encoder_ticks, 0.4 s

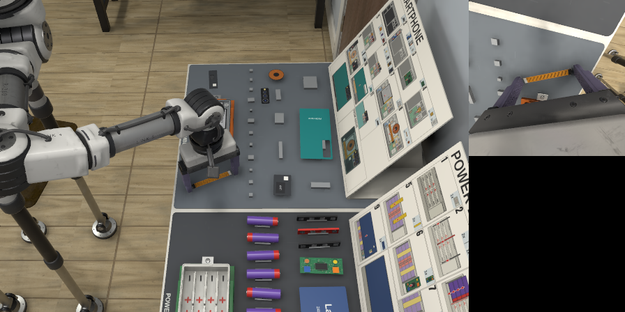R joints 83 98 -102 120 91 -76 103, 619 -172 12, 0 0 -100, -92 -40 0, 102. Torso joints 603. Base. Camera 705 -830 936, -3 61 -79, 100 0 -4
2993,3160,889,3418,3080,1184,3219,102,603,0,0,2048

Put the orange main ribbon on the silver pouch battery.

2993,3158,887,3418,3078,1185,3219,89,603,0,0,2048
